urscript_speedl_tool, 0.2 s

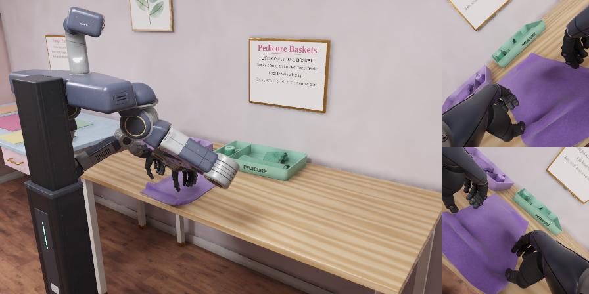R -175 681 1512, 1 100 7, 49 -7 87, 35, tips 15 22 125, 21 71 125, 4 72 125, -12 72 122, -28 74 110. L -300 683 1644, 8 100 2, -71 7 -70, 34, tips 15 -22 124, 21 -71 125, 4 -71 125, -13 -72 122, -28 -73 109. Base. Camera 751, -1 32 95, 100 2 0

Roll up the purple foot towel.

speedl(in_tool([-0.005, 0.141, -0.040, 0.01, 0.00, -0.03]), a=5) # right
rq_move(163) # right
set_thumb([0.000, 0.000, 0.000]) # right
set_index([0.000, 0.000, 0.000]) # right
set_middle([0.000, 0.000, 0.000]) # right
set_ring([0.000, 0.000, 0.000]) # right
set_little([0.000, 0.000, 0.000]) # right
speedl(in_tool([-0.016, -0.118, -0.047, 0.00, 0.00, 0.00]), a=5) # left
rq_move(164) # left
set_thumb([0.000, 0.000, 0.000]) # left
set_index([0.000, 0.000, 0.000]) # left
set_middle([0.000, 0.000, 0.000]) # left
set_ring([0.000, 0.000, 0.000]) # left
set_little([0.000, 0.000, 0.000]) # left
set_base([0.000, 0.000, 0.00])
